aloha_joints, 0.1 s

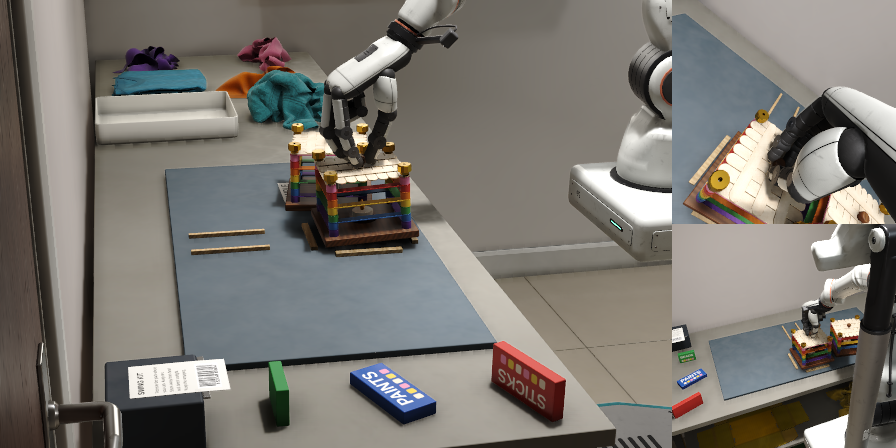R joints 9 1 125 16 23 -35, 588 -32 155, -1 2 -100, 100 3 -1, 5, tips 22 52 176, 34 77 179, 9 79 178, -15 61 79, -31 59 72. Torso joints 482. Base. Camera 981 1706 711, -18 -92 -36, -98 20 0
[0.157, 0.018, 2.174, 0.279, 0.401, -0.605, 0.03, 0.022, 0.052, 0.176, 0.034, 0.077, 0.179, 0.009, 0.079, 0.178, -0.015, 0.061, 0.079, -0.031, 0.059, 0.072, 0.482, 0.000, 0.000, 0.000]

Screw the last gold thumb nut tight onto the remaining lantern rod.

[0.136, 0.010, 2.183, 0.170, 0.371, -0.452, 0.00, 0.025, 0.080, 0.165, 0.030, 0.061, 0.171, 0.008, 0.066, 0.171, -0.015, 0.062, 0.079, -0.030, 0.059, 0.073, 0.482, 0.000, 0.000, 0.000]
